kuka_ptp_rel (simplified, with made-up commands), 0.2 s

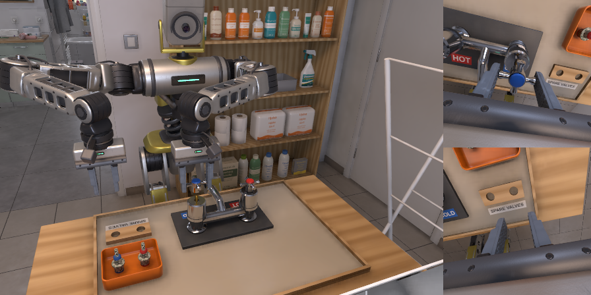R joints 117 61 -117 105 -78 84 -138, 427 -301 995, 0 0 -100, -1 -100 0, 36. L joints 99 -8 -97 55 -78 88 -119, 489 -87 997, 0 0 -100, -2 -100 0, 55. Torso joints 413. Base. Camera 1138 -274 1437, -84 33 -44, 35 94 2

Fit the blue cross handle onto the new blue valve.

L: PTP_REL {A1 -1.03, A2 0.02, A3 -0.54, A4 0.27, A5 -0.61, A6 -0.96, A7 0.18}
L: GRIP(45.1)
